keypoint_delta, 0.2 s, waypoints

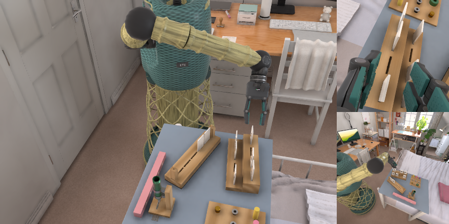R 296 826 911, -12 76 -63, -98 -1 18, 44. Camera 1839, -3 64 76, 100 5 0

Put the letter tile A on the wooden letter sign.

R500504500500499500500499500
